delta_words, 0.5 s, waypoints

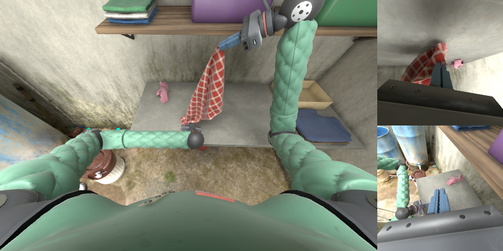R 123 210 494, -76 56 32, 23 -23 95, 2. L -4 655 451, -16 58 80, -97 -24 -2, 2. Base. Head 0 55. Camera 1571, 0 82 57, 100 0 0

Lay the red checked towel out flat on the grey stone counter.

R right 151 down 31 away 14 tipaway 21 ccw 11 tipright 13 open 1 L left 56 up 127 away 34 tipnear 8 cw 19 tipleft 25 close 2 E501500
